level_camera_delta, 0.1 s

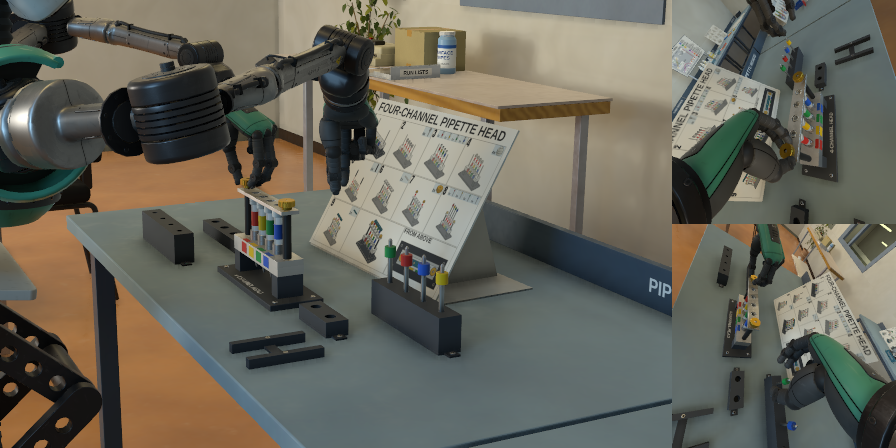R 2 329 1563, 0 100 1, 8 -1 100, 37, tips 15 20 125, 24 73 126, 6 72 125, -10 40 66, -21 39 59. L -146 381 1825, 0 100 1, -85 -1 53, 17, tips 15 -30 124, 24 -62 125, 7 -63 125, -9 -40 57, -21 -41 52. Base. Camera 548, 0 24 97, 100 0 0

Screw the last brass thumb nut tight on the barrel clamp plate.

R500500500t500500500i500500500m500500500r500500500l500500500 L500499501499548500485t499477492i498512496m500512495r499499499l500499499 B500500500
